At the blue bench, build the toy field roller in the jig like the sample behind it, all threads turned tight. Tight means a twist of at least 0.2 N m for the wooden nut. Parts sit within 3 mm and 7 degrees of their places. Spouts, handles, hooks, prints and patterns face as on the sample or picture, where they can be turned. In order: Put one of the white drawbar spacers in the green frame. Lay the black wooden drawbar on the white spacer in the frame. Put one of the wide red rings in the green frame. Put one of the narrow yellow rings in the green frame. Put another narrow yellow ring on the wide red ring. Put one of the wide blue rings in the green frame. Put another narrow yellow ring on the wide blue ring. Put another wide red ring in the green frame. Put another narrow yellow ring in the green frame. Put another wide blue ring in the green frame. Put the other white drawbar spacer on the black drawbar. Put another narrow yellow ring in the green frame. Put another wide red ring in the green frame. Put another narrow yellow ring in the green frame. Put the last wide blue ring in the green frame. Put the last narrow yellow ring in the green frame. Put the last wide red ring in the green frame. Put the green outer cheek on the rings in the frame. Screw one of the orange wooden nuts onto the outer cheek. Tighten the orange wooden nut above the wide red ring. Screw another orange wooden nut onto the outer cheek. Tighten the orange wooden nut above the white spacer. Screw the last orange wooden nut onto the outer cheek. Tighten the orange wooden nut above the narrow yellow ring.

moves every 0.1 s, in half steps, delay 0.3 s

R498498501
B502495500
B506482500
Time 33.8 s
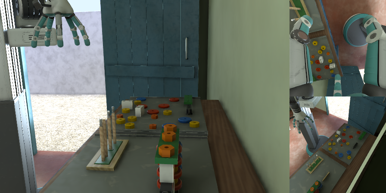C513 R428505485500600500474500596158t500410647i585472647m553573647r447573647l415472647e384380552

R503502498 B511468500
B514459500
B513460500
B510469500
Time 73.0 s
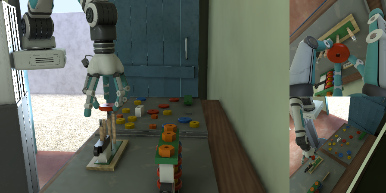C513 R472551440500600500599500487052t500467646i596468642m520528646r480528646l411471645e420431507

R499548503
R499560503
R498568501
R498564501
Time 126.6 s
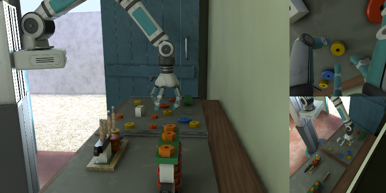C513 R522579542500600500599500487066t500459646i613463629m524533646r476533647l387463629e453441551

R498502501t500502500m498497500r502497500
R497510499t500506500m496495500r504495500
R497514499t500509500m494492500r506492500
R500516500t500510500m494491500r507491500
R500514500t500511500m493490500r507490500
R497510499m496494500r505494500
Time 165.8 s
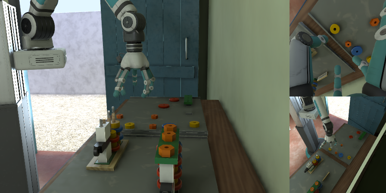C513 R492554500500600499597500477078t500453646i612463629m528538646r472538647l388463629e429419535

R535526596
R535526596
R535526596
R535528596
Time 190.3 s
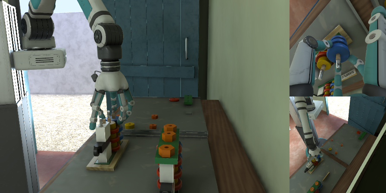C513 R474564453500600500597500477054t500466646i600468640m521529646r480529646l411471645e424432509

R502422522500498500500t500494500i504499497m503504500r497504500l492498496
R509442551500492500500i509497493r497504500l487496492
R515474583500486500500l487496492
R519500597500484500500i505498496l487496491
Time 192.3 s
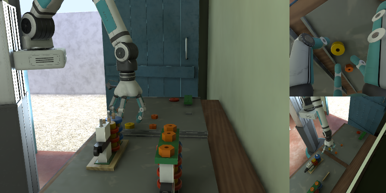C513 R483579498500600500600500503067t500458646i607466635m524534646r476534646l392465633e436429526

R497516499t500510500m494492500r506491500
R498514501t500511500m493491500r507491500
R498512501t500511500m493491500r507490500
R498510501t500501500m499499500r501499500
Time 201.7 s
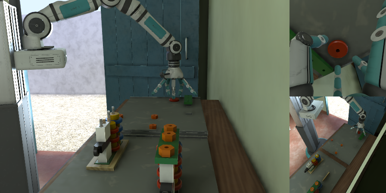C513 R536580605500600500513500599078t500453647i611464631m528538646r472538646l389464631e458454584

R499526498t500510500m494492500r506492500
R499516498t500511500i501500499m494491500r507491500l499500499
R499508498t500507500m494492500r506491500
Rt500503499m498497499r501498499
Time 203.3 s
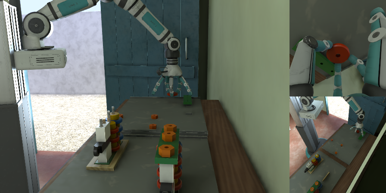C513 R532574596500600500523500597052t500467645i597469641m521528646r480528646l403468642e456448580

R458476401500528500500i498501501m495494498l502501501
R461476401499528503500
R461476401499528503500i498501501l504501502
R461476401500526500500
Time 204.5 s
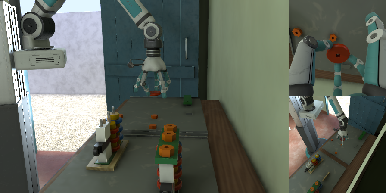C513 R506559527500600501578499562052t500467645i590471645m520528646r480528646l409471645e437423545

R461476404498528501500
R461476404498528501500
R459478403500528500500
R459478403500528500500
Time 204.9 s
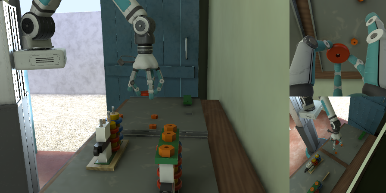C513 R497554505500600500590500544052t500467645i590471645m520528646r480528646l409471645e431420536

R462478403498528501500
R461482404498526501500
R459486403499528498500
R458488401499528498500
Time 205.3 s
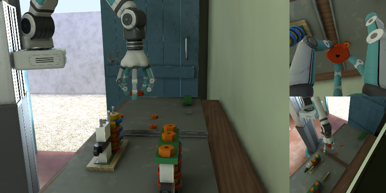C513 R489549483500600501597500524052t500467645i590471645m520528646r480528646l409471645e426420528

R458490401498528501500
R459494403498528501500
R462496406498526501500t500506498i499500500m496493497l502500500
R464500414500524500500
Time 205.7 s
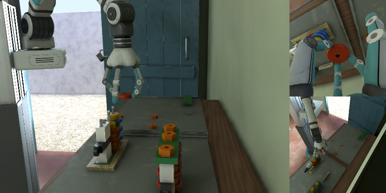C513 R482547464500600501600499505052t500467645i590471645m520528646r480528646l409471645e423422521

R472506437500520500500
R483510461497512499500
R492506484497504499500
hold
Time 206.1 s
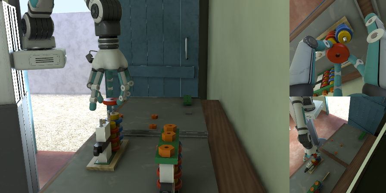C513 R473548442500600501599500484052t500467646i589471645m520528646r480528646l412471645e420429509

hold
hold
hold
R498498504
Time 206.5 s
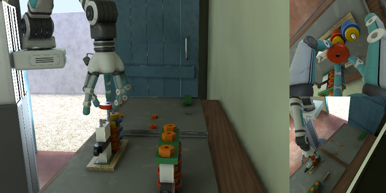C513 R472549440500600500598500482052t500467646i589471645m520528646r480528645l411471645e420430507

R499498506
hold
R499498503
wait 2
R497506502
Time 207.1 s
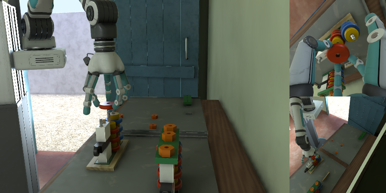C513 R472549440500600500598500482052t500467646i589471645m520528646r480528645l411471645e420430508

R497516502
R498520501
R498520501
R498524501
R498530501
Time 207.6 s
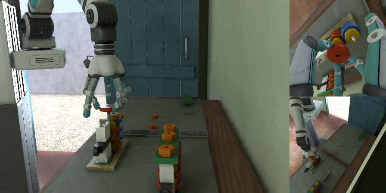C513 R472551440500600500598500482052t500467646i589471645m520528646r480528645l411471645e420431507

R498530501
R497524502
R497512502
hold
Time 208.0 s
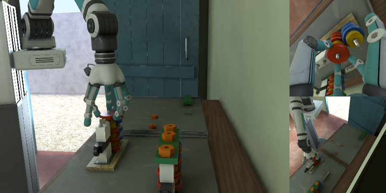C513 R472559440500600500598500482052t500467646i589471645m520528646r480528645l411471645e422435505

R499498503
hold
Rt500505498m497495498r502496499
R498498501t500502500m499498500r501499500
Rt500499500m500501500r500501500
R498500501r500501500
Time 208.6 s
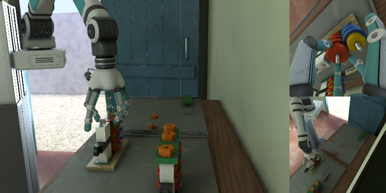C513 R472561440500600500598500482052t500467646i589471645m520528646r480528646l411471645e423435504

R498496501m501501500
R498478501t500499500r499501500
R500456504t500496500i503499499m502503500r498503500l497499499
R511440524t500493500i510497495m503505500r496505500l490497495
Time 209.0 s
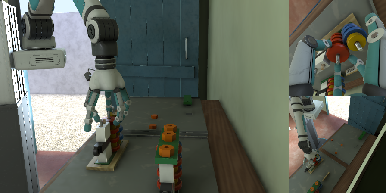C513 R472561440500600500598500482055t500465646i589471645m521529646r479529646l411471645e423436504

R523436547i513496492m503505500l487496492
R535458570t500496500i513496492l487496492
R544486588i512496491l489496492
R549500597i510497492m501501500l492497494
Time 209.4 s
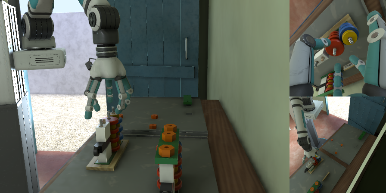C513 R474551444500600500598500482064t500460646i595469642m523532646r477532646l406469642e421431508

R549504597i507498494r499501500l493498495
R547506596500498500500l495499496
R547508596i502499498l496499497
R547510596
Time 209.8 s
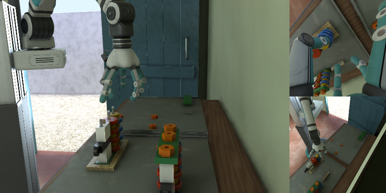C513 R484548463500600500598500482069t500458646i609465632m525535646r475534646l393465633e424424518

R548514595502498499500
R548516595
R546516594
R546518594
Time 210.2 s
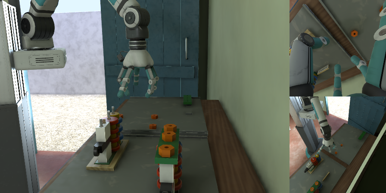C513 R497551487500600499599500483070t500458646i612464630m525535646r475535646l387463629e430423529

R547518593
R547518593502498499500
R546518594
R546518594
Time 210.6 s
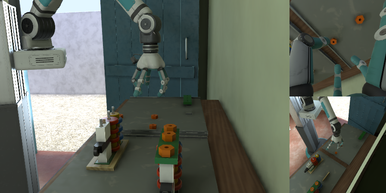C513 R508555508500600499599500483070t500458646i612464630m525535646r474535646l387463629e437425537

R547518593
R547518593500498500500
R547518593
R547518593
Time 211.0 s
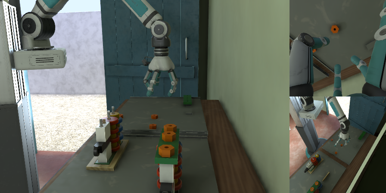C513 R517559526500600500599500484070t500458646i612464630m525535646r474535646l387463629e442428544

R547518593
R547518593502498499500
R547518593
R546518591
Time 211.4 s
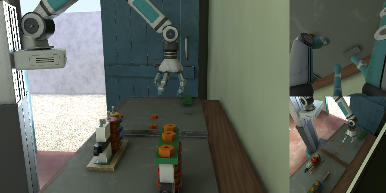C513 R528564547499600499599501485070t500458646i612464630m525535646r474535646l387463629e449435553

R546518591
R547516593
R547518593501498497500
R545520590
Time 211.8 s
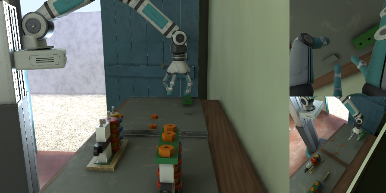C513 R539568568499600500599501486070t500458646i612464630m525535646r474535646l387463629e456444563

R541520580
R529522557
R516524533
R506514513
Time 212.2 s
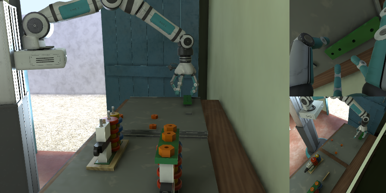C513 R551574591500600499599500486070t500458646i612464630m525535646r474535646l387463629e462462576

hold
hold
hold
hold
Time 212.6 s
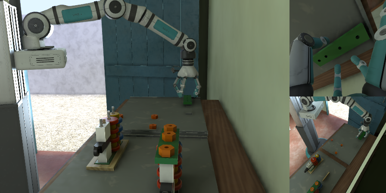C513 R553577596500600500599500486070t500458646i612464630m525535646r474535646l387463629e463468578

hold
R498498497
R498498494
hold
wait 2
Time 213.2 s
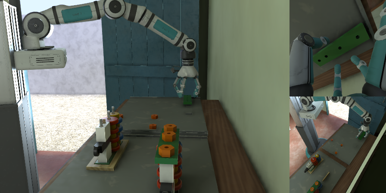C513 R553577595500600500599500487070t500458646i612464630m525535646r474535646l387463629e463468578

R499508498t500502500m498498500r502498500
R498518497t500506500m496495500r504495500
R498520497t500509500m494492500r505493500
R499516498t500510500m494491500r506492500
R499514498t500510500m494491500r506491500
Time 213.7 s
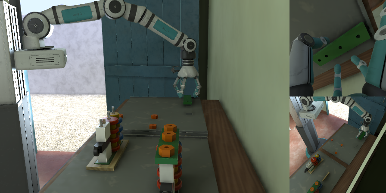C513 R553579595500600500599500487068t500459646i612464630m525534646r475534646l387463629e464470578

R499508498t500502500m499498500r501499500
R499502498t500505498i497501503m497496498r503497499l502501502
Rt500510495i494502505m495493496r504494497l505502504
Rt500511495i494502505m494492496r506492496l507502506
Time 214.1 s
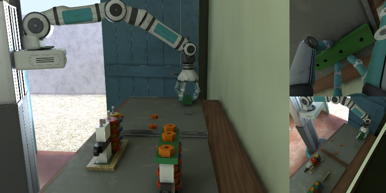C513 R553582595500600500599500487047t500469646i612464630m518525647r481526646l387463629e464472578

Rt500511495i494502505m495491496r505491496l506502505
Rt500511496i494502505r504492497l506502505
R497494499i494502505l506502505
R496478498i494502504m497491497l506502504
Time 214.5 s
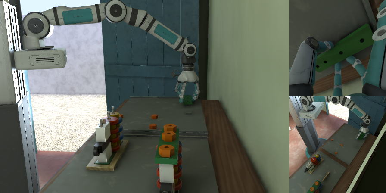C513 R553583595500600500599500487043t500471645i607465634m516524646r483525645l392465633e464472578

R495460492i495502503r503492497
R482448464
R467450436i495502503r502492497l504501503
R456460416i494502503l506502503
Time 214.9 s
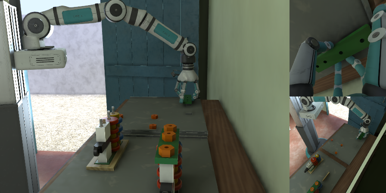C513 R553580595500600500599500487042t500471646i600468640m516524646r484524645l400468640e464468577

R452472410m498490496l504501502
R450478406i496501502l500500499
R450478406t500512495i496501502l502501501
R450478406m498491497l504501502
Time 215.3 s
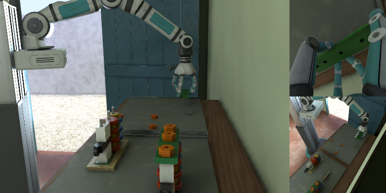C513 R546571580501600500599499487042t500471646i594470643m516524646r484524645l406469643e459451569

R450478406
R450478406
R453478407r501492498l502501501
R451478408
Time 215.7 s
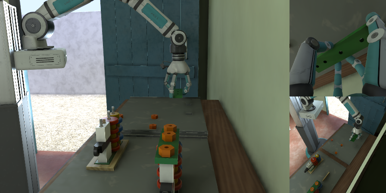C513 R535567559501600500599499487042t500471646i590471645m516523646r484524645l408470644e453439559

R451478408
R450478406
R450478406
R451478408m499490497r501491497
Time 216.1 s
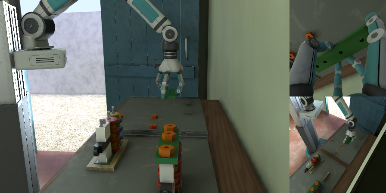C513 R526563541501600500599499487042t500471646i590471645m516524646r484524645l410471645e448433552

R451478408
R451478408
R449478409
R449478409
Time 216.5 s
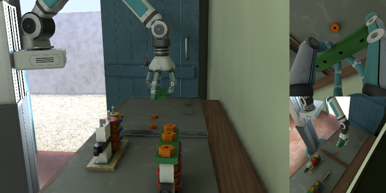C513 R515558520501600500599499487042t500471646i590471645m517524646r484524646l410471645e441428542

R451478408
R451478408
R451478408
R448480407m500489496r500491497
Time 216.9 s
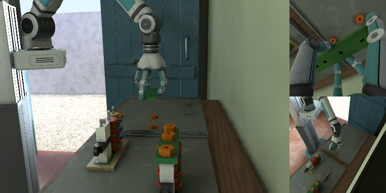C513 R504554499501600500599499487042t500471646i590471645m517523646r484524646l410471645e435424533

R448482407
R451486408
R449490409
R448492407
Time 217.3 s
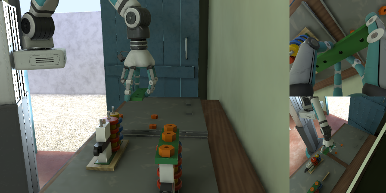C513 R494549479500600500599500487042t500470646i590471645m517523646r483523646l410471645e428423525

R448494407
R452496410
R455498417
R466504439
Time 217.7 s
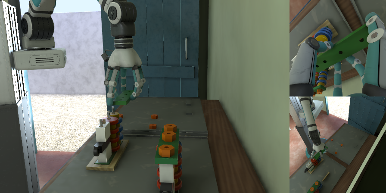C513 R481547455500600501599500487042t500470646i590471645m517523646r483523645l410471645e423427514

R478510465
R490508485t500513494m501490497r499491497
hold
hold
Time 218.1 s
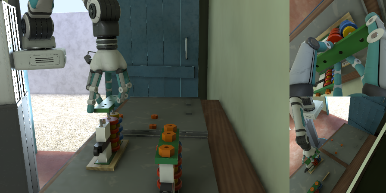C513 R473548438500600501599500487042t500470646i590471645m517523646r483523645l410471645e420431506

hold
hold
hold
R499496506
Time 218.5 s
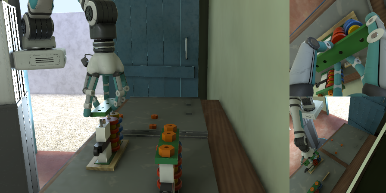C513 R472549437500600500599500487042t500470646i590471645m517523646r483523645l410471645e420432506

hold
hold
hold
R498506501
R500514500
